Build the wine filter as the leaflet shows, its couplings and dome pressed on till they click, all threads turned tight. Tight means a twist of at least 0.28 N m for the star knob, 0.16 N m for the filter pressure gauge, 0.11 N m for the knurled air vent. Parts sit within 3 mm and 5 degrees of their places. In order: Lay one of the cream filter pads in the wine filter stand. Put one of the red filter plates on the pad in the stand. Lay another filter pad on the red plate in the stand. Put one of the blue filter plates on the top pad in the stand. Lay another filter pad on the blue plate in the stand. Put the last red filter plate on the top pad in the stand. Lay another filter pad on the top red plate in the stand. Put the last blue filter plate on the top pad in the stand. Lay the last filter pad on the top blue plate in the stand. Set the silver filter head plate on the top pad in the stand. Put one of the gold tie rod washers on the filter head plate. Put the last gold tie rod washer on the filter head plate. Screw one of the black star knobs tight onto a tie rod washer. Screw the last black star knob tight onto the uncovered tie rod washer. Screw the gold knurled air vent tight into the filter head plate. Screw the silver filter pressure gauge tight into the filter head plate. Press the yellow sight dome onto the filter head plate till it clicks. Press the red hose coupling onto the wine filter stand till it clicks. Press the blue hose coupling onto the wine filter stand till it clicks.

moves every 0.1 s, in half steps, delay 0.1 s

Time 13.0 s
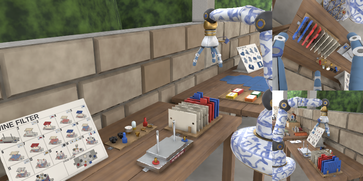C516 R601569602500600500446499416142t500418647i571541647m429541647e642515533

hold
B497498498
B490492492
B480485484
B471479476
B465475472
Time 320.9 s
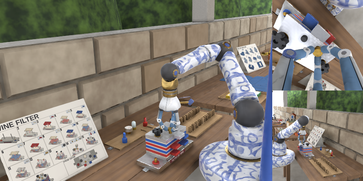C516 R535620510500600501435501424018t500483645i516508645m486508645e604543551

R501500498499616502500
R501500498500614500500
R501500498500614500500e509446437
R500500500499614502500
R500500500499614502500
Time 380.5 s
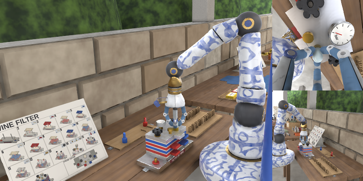C516 R541620518500600500513500599016t500485645i513508644m484508644e607514500

R503516499
R503508499
R503502499
R503496499
hold
Ri465480470m536480471
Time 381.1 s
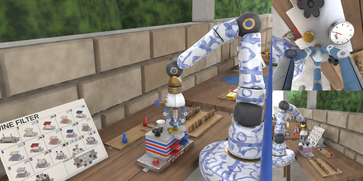C516 R541619518500600500513500599017t500485645i514508645m484508645e610515502

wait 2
Rt500516492i480489488m520489488
Rt500501500i499500500m501500500
Rt500499500i501500500m499500500
Rt500499500i501501500m499501500
Rt500498499i501500499m499500499
Rt500498499i501501499m498501499
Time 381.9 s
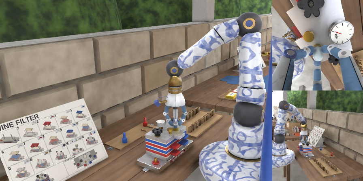C516 R542619518500600500513500599023t500481646i517510646m482510645e610515502

Rt500494500i504502500m496502500
Ri505503501m496503501
Rm498502501
Ri502501501
R500492500
R500480500
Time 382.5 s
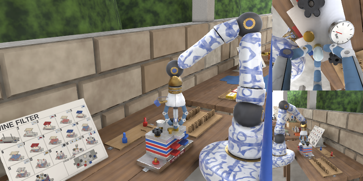C516 R542619518500600500513500599033t500476646i521512647m478512646e610515503

R499462502
R497446507
R490444526
R480456557501502498500
R472476573501504498500
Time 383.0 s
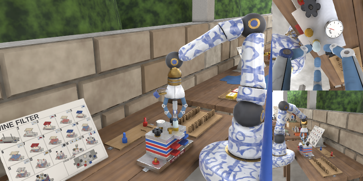C516 R540608522500600500513500599033t500476646i521512647m478512646e613516506

R470494572503506499500e444496485
R472508566504508500500e464508533
R472516566504510500500e477518566
R467526584504514500500
R459536600506516500500
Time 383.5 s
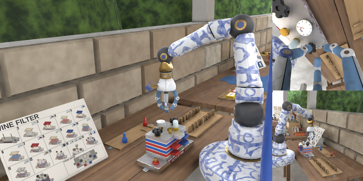C516 R533608540501600501520498598033t500476646i521512647m478512646e603519516

R455544611507518498500
R452546612507518498500
R453546610508518501500e451562582
R453546610508518501500e450566573
R453544610506516500500e447572565
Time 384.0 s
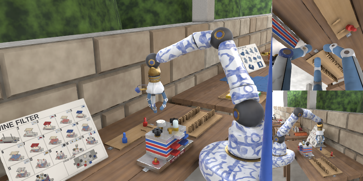C516 R521619568503600505535494594033t500476646i521512647m478512646e591534539

R451546610506512500500e443576557
R454550607e444582551
R460554598e446586546
R471554570
R484548541
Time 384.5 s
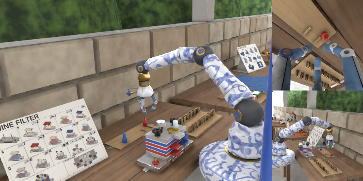C516 R510632595505600507541492591033t500476646i521512647m478512646e576555552

R493528517
R498510506
hold
R500500500
R500502500
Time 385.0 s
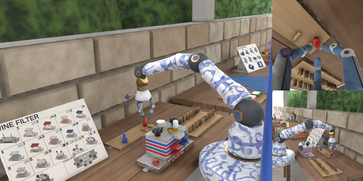C516 R508637598504600508541491591033t500476646i521512647m478512646e575558553

R500510500
R500522500
R499532502
R499536502499500502500
R500532500
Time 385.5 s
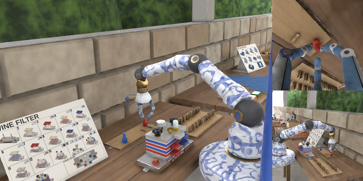C516 R508642598504600508541491591033t500476646i521512647m478512646e575560554

R500522500
R500510500
hold
hold
Rt500501501i498499500m501500501
Rt500504501i495498500m503498501
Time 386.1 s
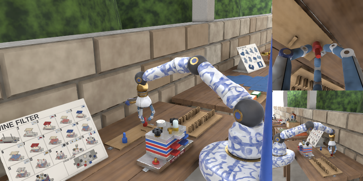C516 R508646598503600508541492591032t500477647i521512647m479512647e575561554

Rt500505500i495497500m504498500
Rt500506500i495497500m505497500
Rt500506500i495497500m505497500
Rt500505500i495497500m505497500
Rt500506500i495497500m505497500
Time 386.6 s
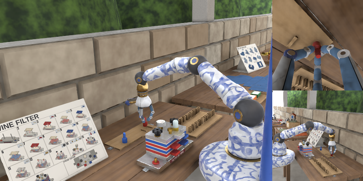C516 R508646598503600508541492591015t500485647i513508647m485508647e575561554

Rt500506500i495497500m505497500
Ri496498500m505497500
Rt500502499i496498498m504498498
Rt500507496i490494494m510494494
Rt500511493i485491490m515491490
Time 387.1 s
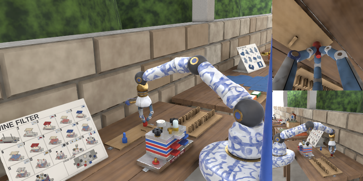C516 R508646598503600508541492591008t500489647i510506647m489506647e575561554

R501498498t500513492i484491489m516491489
R501486496t500512493m515491490
R499470491
R499452470
R497442441500502500500
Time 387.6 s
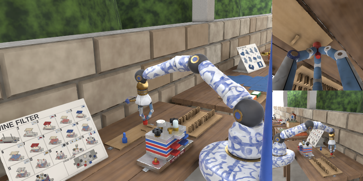C516 R508640596503600508541492591007t500489646i510505646m489506646e576557553

R495438412e520436465
R494444393500504500500e518436460
R492450383498506499500e512438453
R491456381498508499500e505444448
R489460380498508499500e501450449
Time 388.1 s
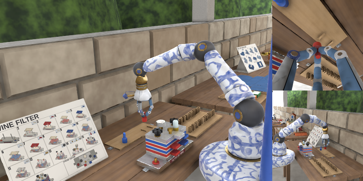C516 R506626566503600509546491589007t500489646i510505646m489506646e580540541

R488462377498508499500e499456448
R486464375498508499500e497460447
R486468375498508499500e494466448
R488470375498510499500e492470448
R491472374498510499500e492474450
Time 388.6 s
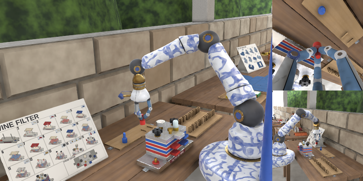C516 R504617534504600508552491585007t500489646i510505646m489506646e579530527

R495476374498508499500e494476450
R500482373498508499500e493478452
R510492375498508499500e497480454
R520504377498506499500e503480454
R536526390498504499500e507482460
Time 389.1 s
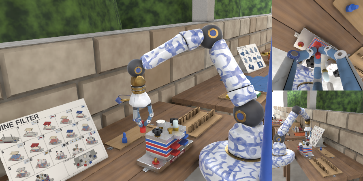C516 R506615505505600508557491581007t500489646i510505646m489506646e578524514

R549548407498504499500e508486469
R544568438e497496486
R532578467e482508502
R516570491e477514510
R506550500e480514512
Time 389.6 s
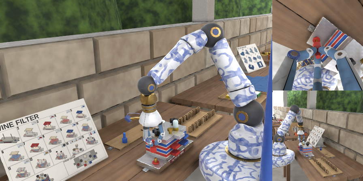C516 R515632491506600507559491580007t500489646i510505646m489506646e575524511

R502524501e490508509
hold
hold
hold
R504506501
R507512503
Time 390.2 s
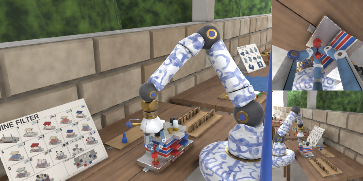C516 R515634491506600507559491580007t500489646i510505646m489506646e574525512

R506518502
R504522500
R501522498
R500522500
R499526502
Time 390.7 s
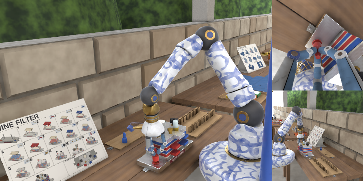C516 R516639491506600507559491580007t500490646i510505646m489506646e572527512

R500526500
R500528500
R501530503
R500524500
R500526500
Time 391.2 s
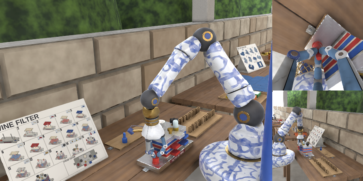C516 R516641491505600507559491580007t500492644i510506645m489508645e570527513

hold
hold
R502516501
R502506501
R502500501
R502496501
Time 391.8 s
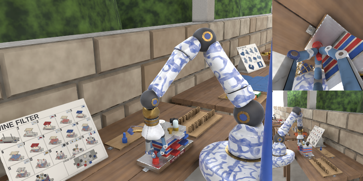C516 R516641491506600507559491580007t500492644i510506645m489508645e570527512

R500496500
R500498500
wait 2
Rt500505498i492496496m508495496
Rt500501500i499500500m501500500
Rt500499500i501500500m499500500
Rt500498500i501501500m499501500
Rt500498499i501501499m498501499
Rt500497499i502501499m498501499
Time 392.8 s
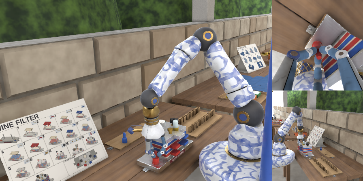C516 R516641491506600507559491580012t500489645i513507646m487509646e571527512

Rt500493501i505503500m495502500
Rt500493501
Rm498501501
Rt500497501
R500492500i501501500
